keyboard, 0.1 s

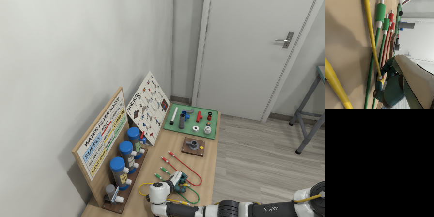R 114 993 512, 77 64 -1, 1 0 100, 3, tips 18 33 106, 19 58 108, 7 44 68, -10 40 61, -21 40 55. Base. Camera 1001, 0 67 74, 100 1 0

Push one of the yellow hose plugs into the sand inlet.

> x3 middle 0 0 -1 ring 0 0 -1 little 0 1 -1
